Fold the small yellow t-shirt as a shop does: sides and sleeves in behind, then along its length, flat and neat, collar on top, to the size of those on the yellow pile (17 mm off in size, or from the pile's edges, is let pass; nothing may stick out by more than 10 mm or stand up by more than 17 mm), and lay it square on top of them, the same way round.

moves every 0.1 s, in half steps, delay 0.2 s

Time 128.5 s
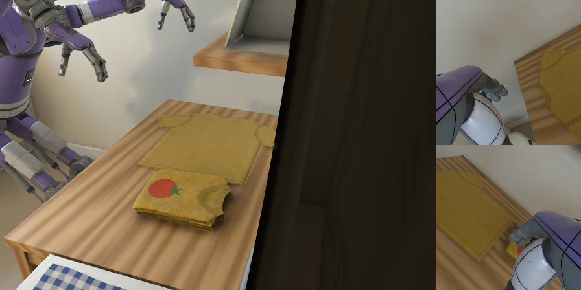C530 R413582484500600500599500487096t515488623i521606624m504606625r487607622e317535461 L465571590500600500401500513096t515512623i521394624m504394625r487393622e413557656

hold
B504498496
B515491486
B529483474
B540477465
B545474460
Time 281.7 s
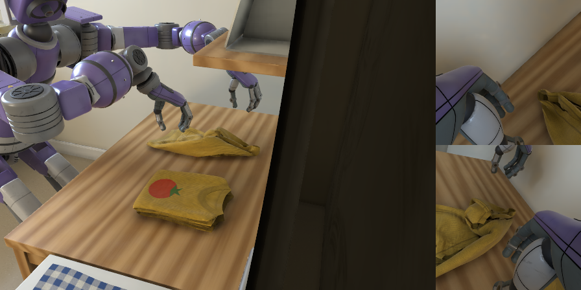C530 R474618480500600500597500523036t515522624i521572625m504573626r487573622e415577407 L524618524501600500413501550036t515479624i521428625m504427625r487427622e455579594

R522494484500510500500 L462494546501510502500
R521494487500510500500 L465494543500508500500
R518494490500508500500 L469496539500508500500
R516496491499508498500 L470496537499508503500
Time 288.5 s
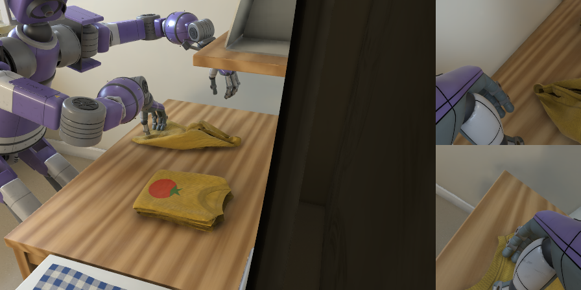C530 R448647530501600502536498593036t516521624i521572625m504572625r487573622e427594433 L508616542500600500420500560036t515479624i521428625m504427625r487427622e437576610

L482506483500488500500
Rt499500501 L476510476500482500500
L472512473500478500500
Rt499499500 L469514468500476500500
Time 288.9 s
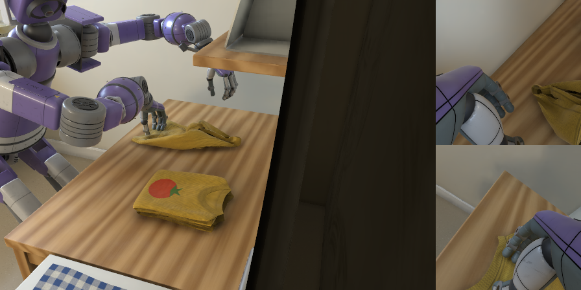C530 R448647530501600502536498593036t516522624i521572625m504572625r487573622e427594433 L505617539500600500416500554036t515479624i521428625m504427625r487427622e437576610

L468514466500476500500
L466514467500476500500
L467516469501476502500e524500482
Rm501502500 L472518471501478502500
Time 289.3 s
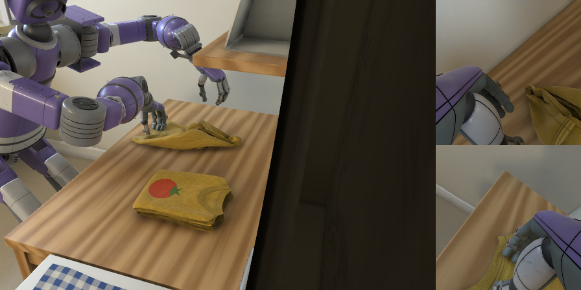C530 R448647530501600502536498593036t516522625i521572625m504572625r487573622e427594433 L498620532501600500408501538036t515479624i521428625m504427625r487427622e440577608

Rt499499500 L475516474500482500500
L479518480500486500500
L485516486500490500500
L494518494500494500500
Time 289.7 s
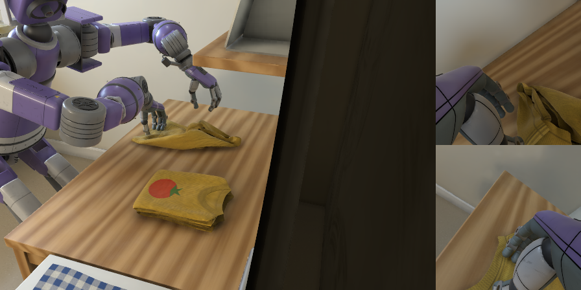C530 R448647530501600502536498593036t516522624i521572625m504573625r487573622e427594433 L492623526500600500403500524036t515479624i521428625m504427625r487427622e445578604

Rm500501501 L497520497
Rt498499500 L500522500
L500526500
Rm499501501 L500528500
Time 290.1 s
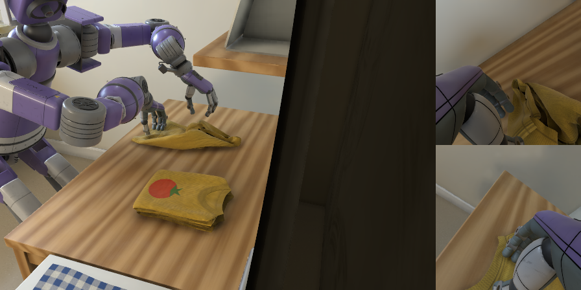C530 R448647530501600502536498593036t515522624i521572625m504573625r487573622e427594433 L491627525500600500402500520036t515479624i521428625m504427625r487427622e446580603

Rt499499500 L500526500
L500526500
Rt500499500 L502522499
L500518500
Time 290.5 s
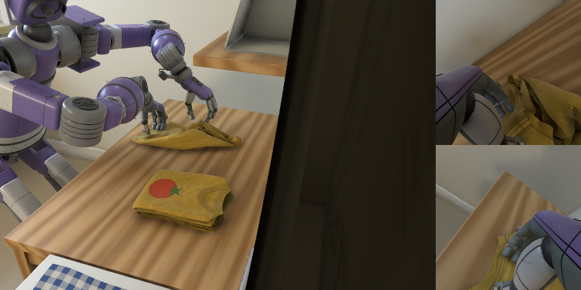C530 R448647530501600502536498593037t514521624i521572625m504572625r487573622e427594433 L491633525500600500402500520036t515479624i521428625m504427625r487427622e446581603

L500512500
L500506500
Rt501499500
Rm500502500
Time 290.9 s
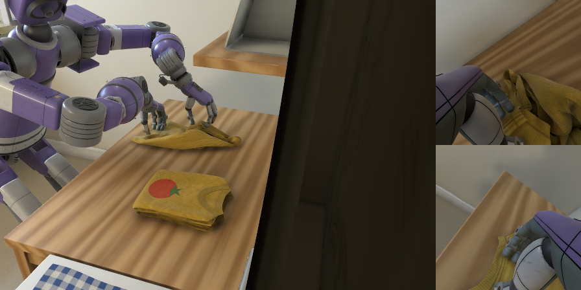C530 R448647530501600502536498593037t514521624i521572625m504572625r487573622e427594433 L491636525500600500402500520036t515479624i521428625m504427625r487427622e446582603

hold
Rm501502500
L500504500t500496500i500504500m500505500r500505500
L500508500
Rm500501501 L502508499t500496500i500504500m500505500r500505500
Lt500497500i500504500m500505500r500505500
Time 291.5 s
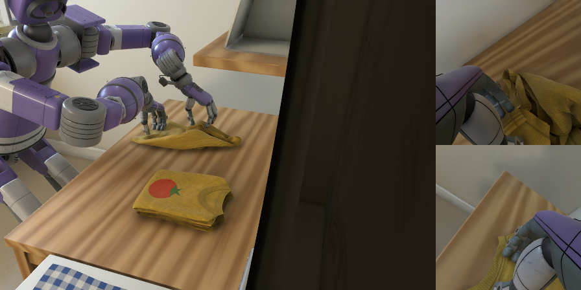C530 R448647530501600502536498593037t515521624i521572625m504573625r487573622e427594433 L491637525500600500402500520033t515477624i521430625m504430625r487430622e446582603

Lt500497500i500504500m500505500r500505500
Rt500500501 Lt500497500i500504500m500505500r500505500
Lt500496500i500505500m500505500r500505500
Lm500505500r500505500
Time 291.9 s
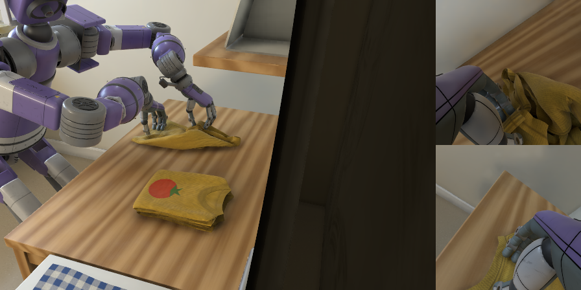C530 R448647530501600502536498593037t515521624i521572625m504573625r487573622e427594433 L491638525500600500402500520023t515474624i521434625m504436625r487436622e446583603

Lt500496500i500505500m500505500r500505500
Lt499496500i500505500m500505500r500505500
Lt499496500i500505500m500505500r500505500
Rt500499499 Lt500496500i500505500m500506500r500505500
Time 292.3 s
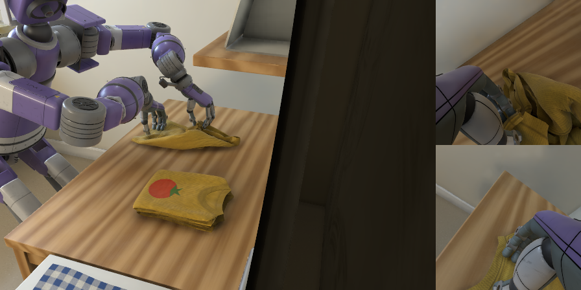C530 R448647530501600502536498593036t515522625i521572625m504573625r487573622e427594433 L491638525500600500402500520014t516470624i521439625m504442625r487442622e446583603

Rm499500500 Lt500495500i500505500m500506500r500505500
Lt500495500i500506500m500506500r500505500
Lt500495500i500506500m500506500r500506500
Lt500494500i500507499
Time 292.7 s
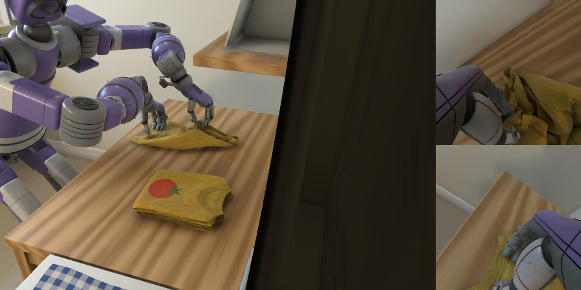C530 R448647530501600502536498593037t515521624i521572625m504572625r487573622e427594433 L491638525500600500402500520004t515466625i521445626m504448626r487448622e446583603

Rt501500500 Lt500492499i500507498
Rm500501501 Lt501489497i499507498m501505498
Rm501501501 Lt503474490i498515494m501509495
Rt500500501 Lt505461481i497522489m502513492
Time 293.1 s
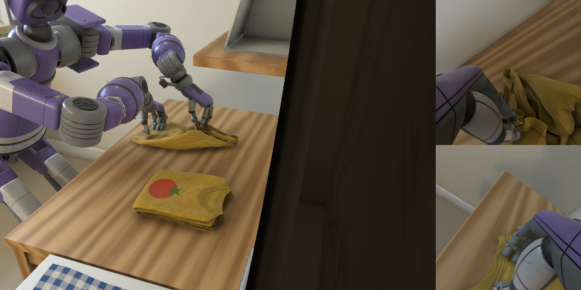C530 R448647530501600502536498593037t515521624i521572625m503572625r487573622e427594433 L491638525500600500402500520001t515466626i521449626m503450627r487453622e446583603

Lt506458478i498525488m502514492
Lt506459478
Lm503512493
Rm500501500 L501500502
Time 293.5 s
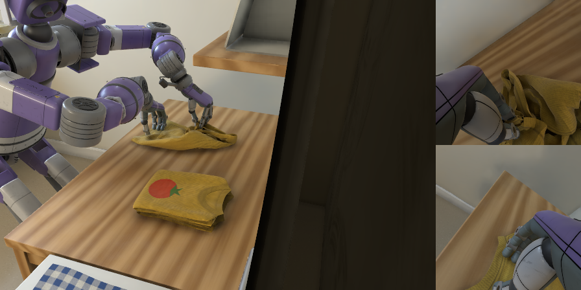C530 R448647530501600502536498593036t515521625i521572625m504572626r487573622e427594433 L491638525500600500402500520000t515464625i521449626m503453626r487453622e446583603

L503498503
L506494504500498500500
L508488506500496500500
L509486510500494500500
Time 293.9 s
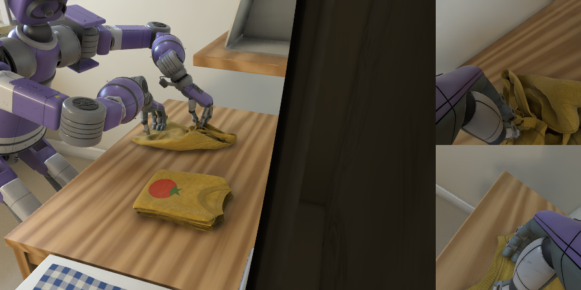C530 R448647530501600502536498593036t515521625i521572625m504572625r487573622e427594433 L491638525500600500402500520000t515463625i521449626m503453626r487453622e446582603

L512482511500494500500
Rt499499499 L513478513500494500500
L515476514500494500500
L516476516500494500500
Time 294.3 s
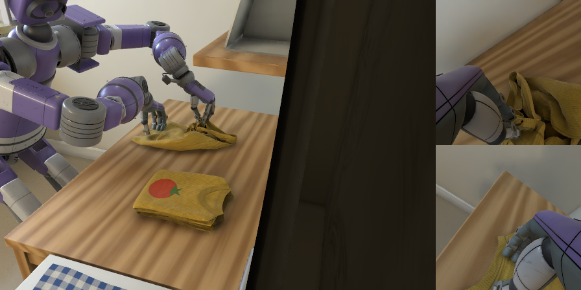C530 R448647530501600502536498593036t515521625i521572625m504573625r487573622e427594433 L494634527500600500401500516000t515463625i521449626m503453626r487453622e445581604

L516476516500492500500
L518476515500492500500
L518478515500494500500
Rt500500501 L513480515500494500500
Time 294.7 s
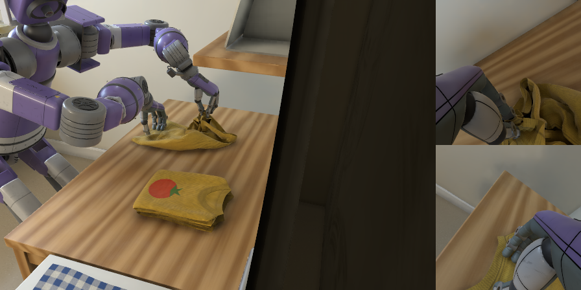C530 R448647530501600502536498593037t515521624i521572625m504572625r487573622e427594433 L497629531500600500401500511000t515463625i521449626m503453626r487453622e444580605

Rt500501500i500499499m500500501r500497500 L512482511500494500500
Rt500505500i500496500m500498500r500494500 L509484510500496500500
Rt501506499i500495499 L506490506502498499500
Rt500504500i500497500r500496500 L506494504502498499500
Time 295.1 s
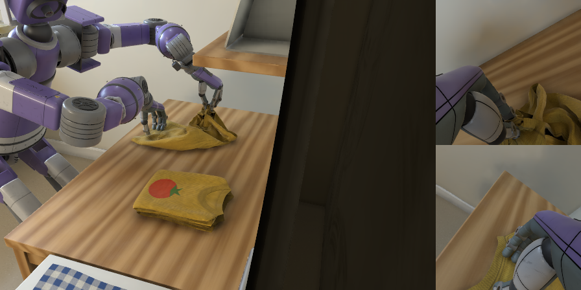C530 R448647530501600502536498593036t515521624i521572625m504572625r487572622e427594433 L500624534500600500400500506000t515463625i521449626m503453626r487453622e444579605

Ri500498500m500498500r500497500
L500500500
Rt500499500r500498500
Rm500499500r500498500
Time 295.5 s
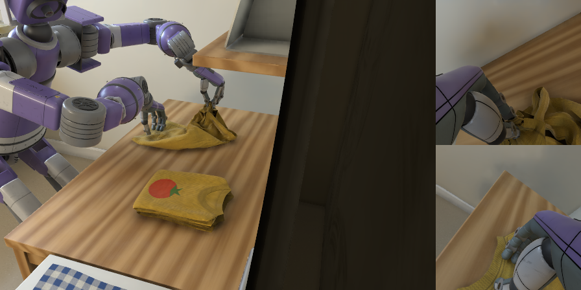C530 R448647530501600502536498593029t515526624i521568625m504570625r487566622e427594433 L501623534500600500400500505000t515463625i521449626m503453626r487453622e444578605

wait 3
L503500501
L506498500500498500500
L511498501
L514498504500496500500
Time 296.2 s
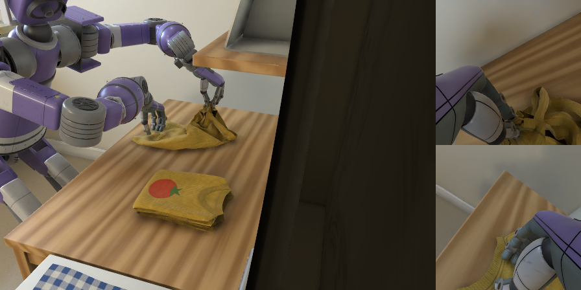C530 R448647530501600502536498593028t515525624i521567625m504569625r487564622e427594433 L501623535500600500400500505000t515463625i521449626m503453626r487453622e444579605

L519498507500496500500
L523496507500494500500
L527496506500494500500
Ri500501500 L529494505500494500500
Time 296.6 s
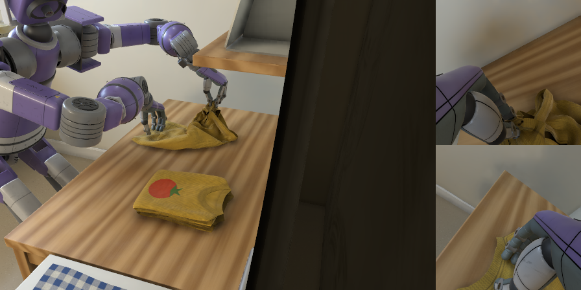C530 R448647530501600502536498593028t515525624i521567625m504569625r487564622e427594433 L504623536500600500400500502000t515463625i521449626m503453626r487453622e446579604

L532494507500492500500
L532494509500492500500
L535494510499492498500
L535494510499492498500e510494491
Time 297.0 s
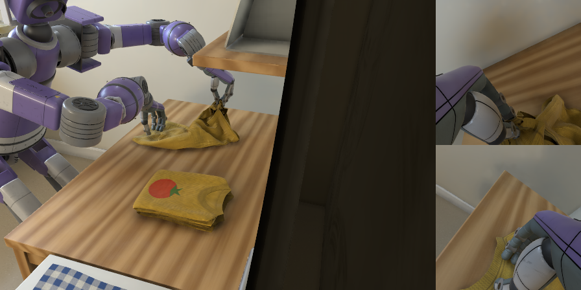C530 R448647530501600502536498593028t515525624i521568625m504569625r487564622e427594433 L511622537500600500400500497000t515463625i521449626m503453626r487453622e448579601

L535494510500492500500
L537494509500492500500
L535496510500492500500
L534496508501492497500
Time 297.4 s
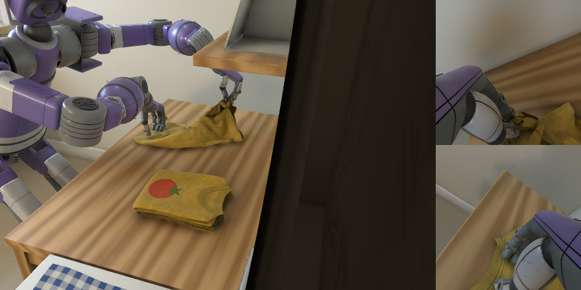C530 R448647530501600502536498593029t515525624i521568625m504569625r487564622e427594433 L518620539500600500400500491000t515463625i521449626m503453626r487453622e451578599

L532496509501492497500
L530496509500494500500
L527496506500494500500
L525496505500494500500
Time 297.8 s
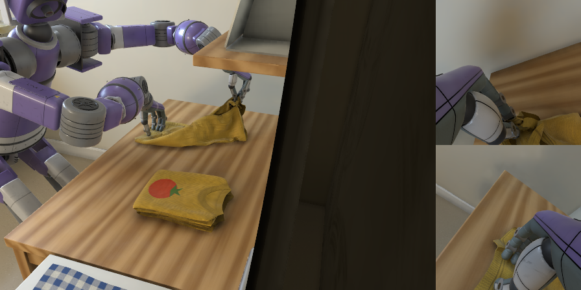C530 R448647530501600502536498593029t515525624i521568625m504569625r487564622e427594433 L526619541500600500401500485000t515463625i521449626m503453626r487453622e453579596

L520496504500496500500
L516496505500496500500
L512496505
L507498502
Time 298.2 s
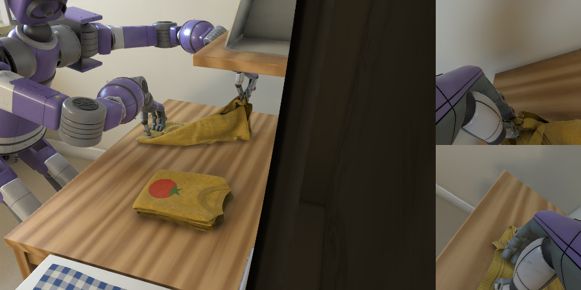C530 R448647530501600502536498593029t515525624i521568625m504569625r487564622e427594433 L531619542500600500402500481000t515463625i521449626m503453626r487453622e455579593

hold
hold
hold
hold
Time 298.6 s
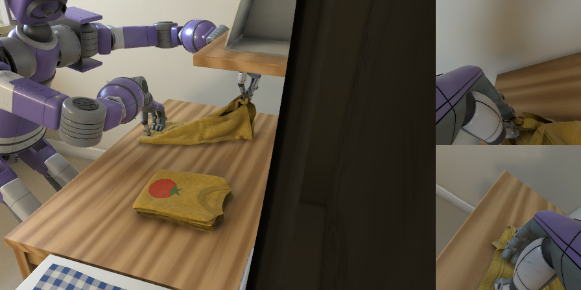C530 R448647530501600502536498593029t515525624i521568625m504569625r487564622e427594433 L532618543500600500402500481000t515463625i521449626m503453626r487453622e456579593

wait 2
L503502495500498500500
L503504489500496500500
L504508480500496500500
L504510473500494500500
L506514467500492500500
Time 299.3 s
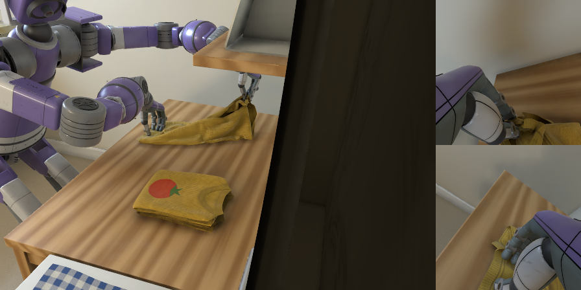C530 R448647530501600502536498593029t515525624i521568625m504569625r487564622e427594433 L532619541500600500402500478000t515463625i521449626m503453626r487453622e457579591

L507516462500490500500
L507520456500488500500
L507520456500488500500e521504460
L507520456500488500500e520502458
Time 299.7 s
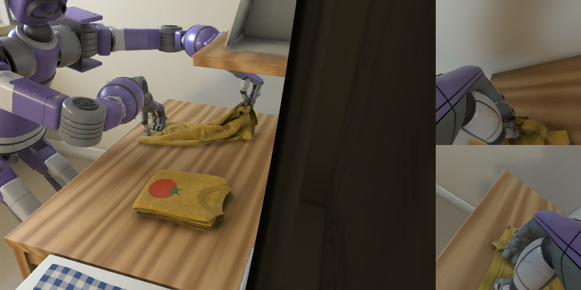C530 R448647530501600502536498593029t515525624i521568625m504569625r487564622e427594433 L534622532500600500404500471000t515463625i521449626m503453626r487453622e461581584

L507520458499488498500
L505520463502490499500
L505520465502490499500
L505520469500490500500
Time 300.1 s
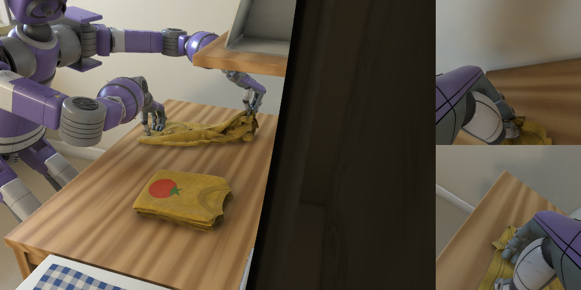C530 R448647530501600502536498593029t515525624i521568625m504569625r487564622e427594433 L535627523500600500407500463000t515463625i521449626m503453626r487453622e465582574

L502522472500492500500
L502522472499492498500
L501524470499490498500
L502526472500490500500
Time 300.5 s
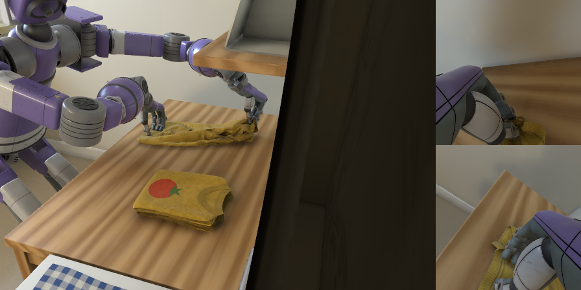C530 R448647530501600502536498593029t515525624i521568625m504569625r487564622e427594433 L536632517500600500410500457000t515463625i521449626m503453626r487453622e468585567

L502528472500490500500
L502528474500490500500
L502526474500492500500
L501526477500492500500
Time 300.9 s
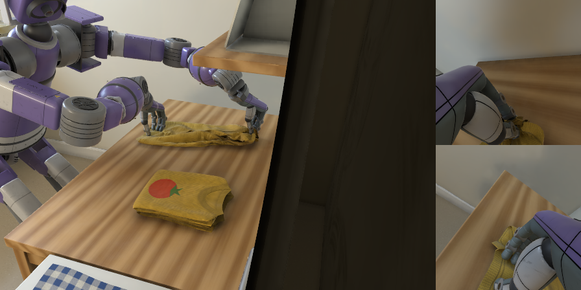C530 R448647530501600502536498593029t515525624i521568625m504569625r487564622e427594433 L536637511500600500413500450000t515463625i521449626m503453626r487453622e469588559

L500524479500492500500
L501520483500494500500
L501516485500494500500
L501512491
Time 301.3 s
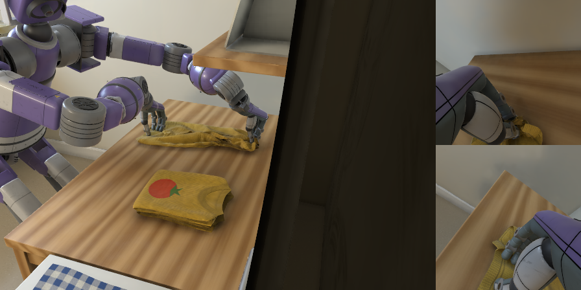C530 R448647530501600502536498593029t515525624i521568625m504569625r487564622e427594433 L537642506500600500416500446000t514463625i521449626m503453626r487453622e469590553

L500508494499498498500
hold
hold
hold
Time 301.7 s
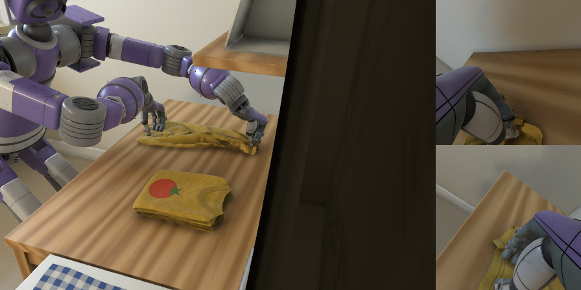C530 R448647530501600502536498593029t515525624i521568625m504569625r487564622e427594433 L537644505501600500417501444000t514463625i521449626m503453626r487453622e469591551

R500500500t500498500 Lt505464482i497521490m502509494r500498500
R500496500t500496501i500504501m500503501r500505500 Lt502483493i499504497m501495499r500492500
R500490500498500501500t500493501i500507501m500506501r500510500 Lt501510499i500483500m500480500r499473502
R500484500t500493500i500508500m500507500r500510500 Lt500522500i500475499m500470501r499474500
R500478500498500501500t500495500r500509499 Lt501525500i499475498m501475499r500480500
R500478500m500503500 Lt500516500i499485499m501487499r501491498
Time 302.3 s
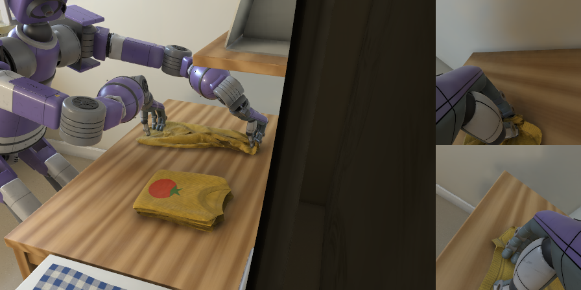C530 R448646530500600501536499593038t515520625i521573626m504573626r487570622e428592433 L537644505501600500417500444007t515464624i521442626m503441626r487437623e469591551

R500478500r500503500 L500498500t500505500i499495500
R500478500 Li500500501e502494499
R501478496498504501500 Lt500499500m500501500r500499500
R501480489498508501500 Lt500499500
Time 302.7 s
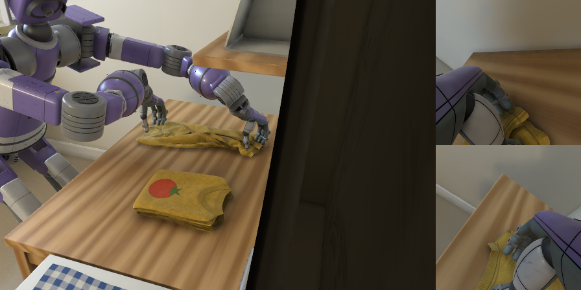C530 R448641530500600500536500593045t515517624i521577625m504577625r487577622e428589433 L537644505501600500417500444047t515484624i521422625m504422625r487423621e469591551

R502478479500512500500 L500498500i500501500
R503476470500516500500e493482473 L500496500
R503474463500522500500e492478467 L500492500
R504476459500524500500 L500486500
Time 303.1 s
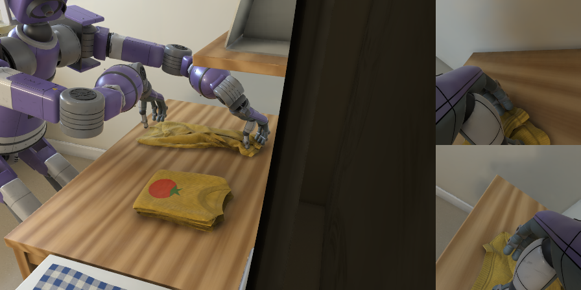C530 R448636527500600500543500590045t515517624i521577625m504577625r487577622e428586429 L537644505501600500417500444045t515483624i521423625m504423625r487423621e470590551

R502476455500526500500 L498476501501502502500
R504476453500528500500 L498466501501504502500
R504478455500526500500 L496462501500504500500
R503480457500526500500 L496460501500504500500
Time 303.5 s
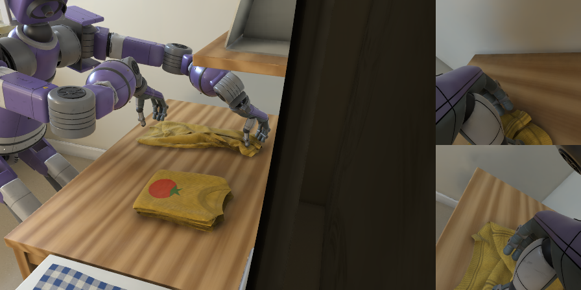C530 R449631518500600500559500581045t515517624i521577625m504577625r487577622e425583422 L536640505500600500417500445045t515483624i521423625m504423625r487423621e470588552

R502482461500524500500 L498460501500504500500e502476508
R502484468498520501500 L498464501
R503490476498512501500 L497474499500502500500
R501494485500508500500 L498484501
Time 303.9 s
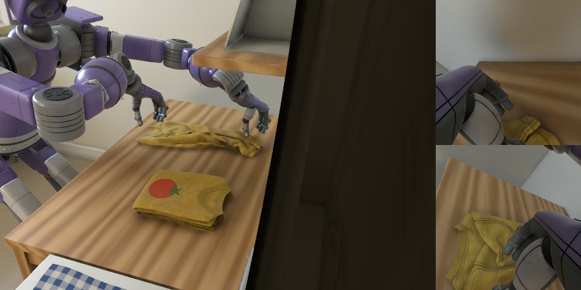C530 R450627509500600500573499568045t515517624i521577625m504577625r487577622e422581416 L536631505500600500415500447045t515483624i521423625m504423625r487423621e470584554

R500498494
L500496500
hold
hold
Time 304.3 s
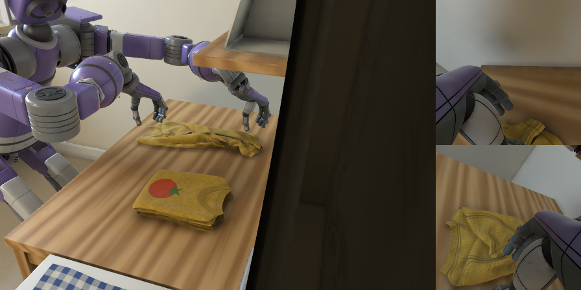C530 R450626506500600500576500564045t515517624i521577625m504577625r487577622e421581415 L536628505500600500415500448045t515483624i521423625m504423625r487423621e470583554

hold
B500503501
B500508503
B499514504
L501502504 B499520506
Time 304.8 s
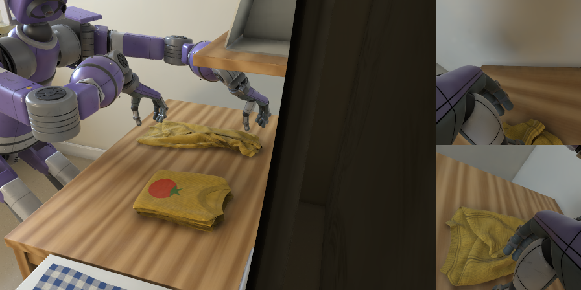C530 R450626506500600500576500565045t515517624i521577625m504577625r487577622e422581416 L536628506500600500415500447045t515483624i521423625m504423625r487423621e471583556

B499525507
B499529509
B499532510
B499534510
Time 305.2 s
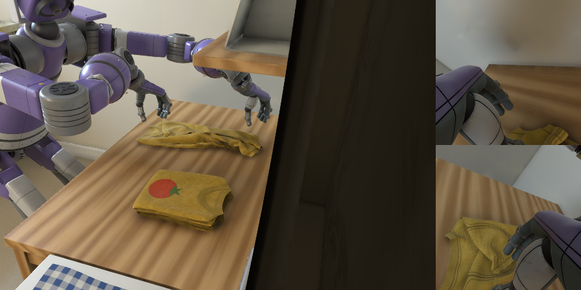C530 R453626517500600500575500566045t515517624i521577625m504577625r487577622e427581427 L539628518500600500416500446045t515483624i521423625m504423625r487423621e473583568

B498535511
B498535511
B498535511
B499534510
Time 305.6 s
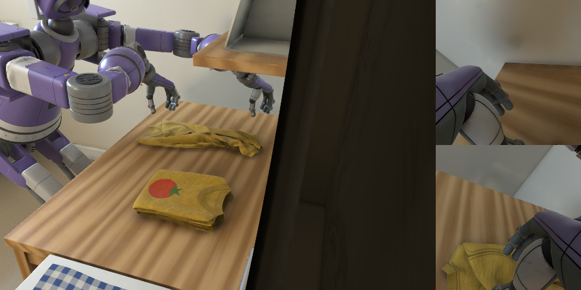C530 R458626534500600500573500569045t515517624i521577625m504577625r487577622e435581444 L544628538500600500418500443045t515483624i521423625m504423625r487423621e476583586

B499531510
B499527508
B499523507
B499518506
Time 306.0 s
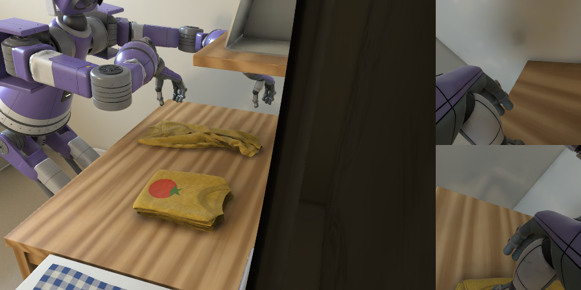C530 R463626551500600500571500571045t515517624i521577625m504577625r487577622e442581459 L548628558500600500420500440045t515483624i521423625m504423625r487423621e479583603

B499512504
B500506502
hold
hold
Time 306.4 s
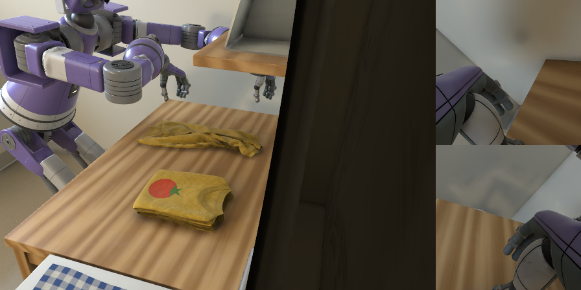C530 R464626560500600500570500572045t515517624i521577625m504577625r487577622e445581466 L550628567500600500421500439045t515483624i521423625m504423625r487423621e480583610

hold
hold
hold
hold
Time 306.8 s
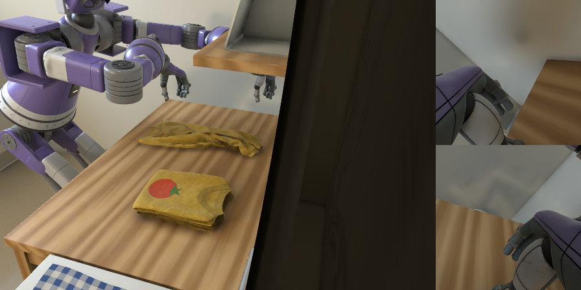C530 R464626559500600500570500572045t515517624i521577625m504577625r487577622e445581466 L550628567500600500421500439045t515483624i521423625m504423625r487423621e480583609

R501498496t500503500i500498500m500497500r500497500 L499500498500502500500t500498500i500502500m500502500r500502500
R503496489500502500500t500506500i500495500m500495500r500495500 L499500496500504500500t500495500i500505500m500504500r500505500
R503494478500504500500m500495500 L498498494500506500500m500504500
R503490470500506500500i500498500m500499500 L497498490500510500500t500497500i500502500m500501500
R505488463500508500500t501512498i500494499m500497499 L498498486500514500500t501487498i500507499m500503500
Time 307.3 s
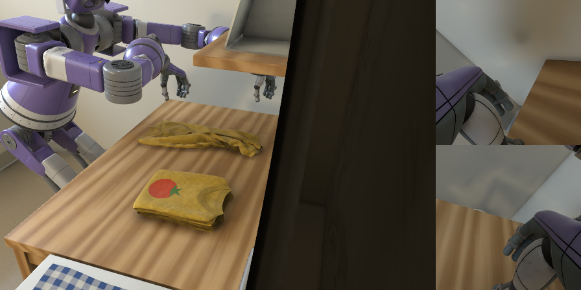C530 R465625558500600500570500571039t515520624i521574625m504573625r487574622e443580463 L549628567500600500419500441039t515481624i521426625m504426625r487426622e480583610

R507486456500508500500t500502500i500498500m500499500 L497498484500518500500t500498500i500502500m500501500
R511486448500508500500t500498500i500500501 L496496482500520500500t500490498i500506499m500504500
R511484444500510500500i500502501 L495496478500522500500t499505501i500497501m500500501
R512482439500512500500 L495496477500526500500
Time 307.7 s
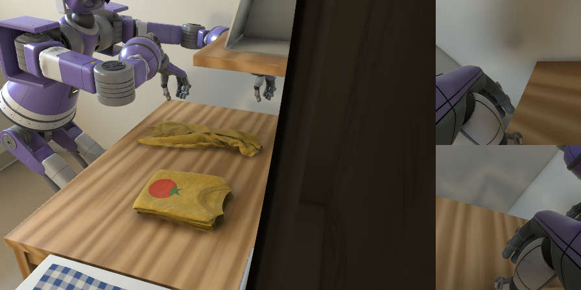C530 R466622549501600500574499567028t516527624i521569625m504571625r487572622e439579456 L549627564500600500413500450028t516473624i521431625m504428625r487428621e480583611

R513484437498512501500e463482455 L494496475500528500500m500499500
R515484436498510501500 L493494473498530501500i500499500
R515484436500510500500 L493494471498532501500
R516488438501510502500 L493496471500532500500t500501500
